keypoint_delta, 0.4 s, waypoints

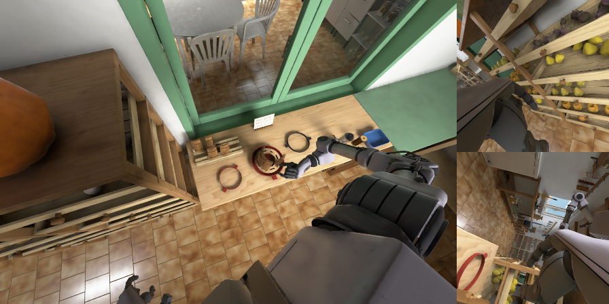R 276 784 219, -89 37 25, -31 -13 -94, 17, tips 15 24 124, 22 68 126, 5 44 74, -11 40 66, -27 38 59. L -308 692 -236, -16 98 7, 90 17 -39, 34, tips 15 -13 124, 23 -80 125, 5 -43 74, -11 -40 66, -27 -38 60. Base. Head -41 68. Camera 1011, 0 93 37, 100 0 0

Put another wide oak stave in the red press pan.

R501500500501500505498499496t500500500i500500500m500500500r500500500l500500500 L500500500505501499497499502t500500500i500500500m500500499r500500500l500500500 B455560563
